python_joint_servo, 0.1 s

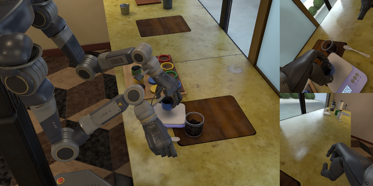R joints 16 15 -22 104 -31 -93 91, 502 -298 97, 41 5 -91, 9 -100 -1, 12, tips 17 28 106, 18 66 108, 6 43 75, -10 40 66, -21 39 59. L joints -14 32 -16 81 10 -75 -1, 541 -41 85, 1 0 -100, -84 55 0, 46, tips 15 -14 124, 24 -74 125, 6 -75 126, -10 -40 59, -21 -40 54. Torso joints 703. Base. Camera 332 -929 887, 8 77 -63, 99 -14 -5
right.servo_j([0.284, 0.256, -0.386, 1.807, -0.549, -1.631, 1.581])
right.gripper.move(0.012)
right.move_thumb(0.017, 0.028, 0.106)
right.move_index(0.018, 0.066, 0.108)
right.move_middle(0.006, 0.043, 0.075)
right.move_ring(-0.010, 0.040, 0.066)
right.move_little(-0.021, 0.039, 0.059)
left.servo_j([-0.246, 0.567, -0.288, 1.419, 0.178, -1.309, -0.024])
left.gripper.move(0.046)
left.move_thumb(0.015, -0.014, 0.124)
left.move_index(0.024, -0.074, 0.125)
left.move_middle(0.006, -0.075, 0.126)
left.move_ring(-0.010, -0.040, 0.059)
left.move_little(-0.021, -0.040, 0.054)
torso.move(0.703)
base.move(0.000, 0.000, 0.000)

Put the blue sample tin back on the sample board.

right.move_index(0.018, 0.065, 0.108)
left.servo_j([-0.147, 0.477, -0.257, 1.570, 0.191, -1.382, -0.096])
left.gripper.move(0.031)
left.move_thumb(0.015, -0.026, 0.123)
left.move_index(0.023, -0.068, 0.125)
left.move_middle(0.006, -0.068, 0.124)
left.move_ring(-0.010, -0.041, 0.057)
left.move_little(-0.021, -0.040, 0.052)
